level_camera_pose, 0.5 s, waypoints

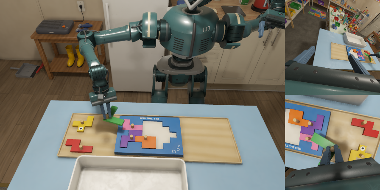R -162 743 643, 11 95 -28, -92 -1 -39, 13. L 574 462 840, -25 50 -83, -97 -17 19, 110. Base. Camera 847, 0 69 72, 100 0 0
R459686411511595472408499461013 L643615460475550417403483519110 B500500500

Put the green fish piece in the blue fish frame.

R485685413492595471404501528000
